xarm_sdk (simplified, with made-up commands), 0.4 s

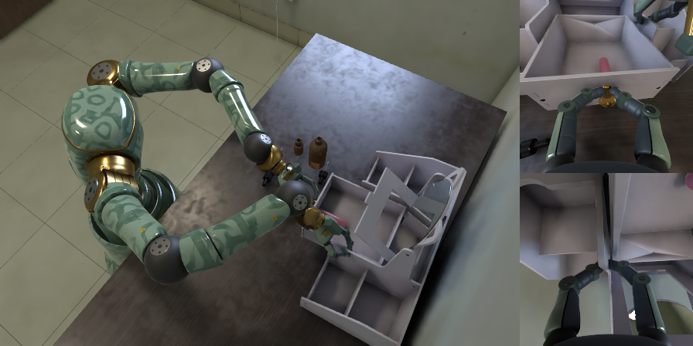R 567 -399 126, 55 -50 -67, 67 74 0, 0, tips 0 -5 95, 0 4 95. L 532 -263 99, 59 -72 -38, -77 -63 0, 3, tips 0 8 94, 0 -5 94. Camera 396 -621 918, 3 48 -87, 98 -18 -6
right.set_servo_cartesian([566.9, -399.5, 126.5, -179.9, 48.2, 138.1])
right.set_gripper_position(0)
right.move_thumb(0.0, -4.6, 95.0)
right.move_index(0.0, 3.8, 94.9)
left.set_servo_cartesian([532.2, -262.7, 99.0, -179.7, -67.9, -51.1])
left.set_gripper_position(28)
left.move_thumb(0.0, 8.2, 94.1)
left.move_index(0.0, -5.5, 93.5)

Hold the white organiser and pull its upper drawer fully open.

right.set_servo_cartesian([583.3, -412.9, 126.3, -179.8, 48.3, 140.1])
right.move_thumb(0.0, 25.1, 66.0)
right.move_index(0.0, -31.0, 48.0)
left.set_servo_cartesian([501.4, -239.9, 97.9, -180.0, -65.0, -49.3])
left.set_gripper_position(0)
left.move_thumb(0.0, -18.1, 70.4)
left.move_index(0.0, 27.8, 55.8)
